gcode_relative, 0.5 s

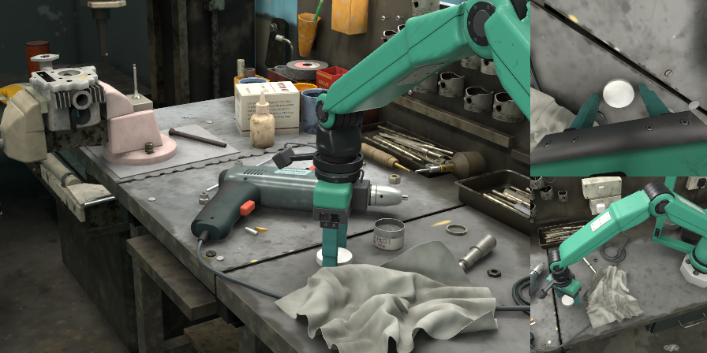R 396 -424 15, 0 0 -100, 0 -100 0, 70. Camera 230 610 561, 23 -90 -38, -97 -25 0

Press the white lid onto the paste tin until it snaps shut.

G91 G1 X-0.2 Y0.3 Z-0.2 A0.0 B0.0 C0.0 S33.8
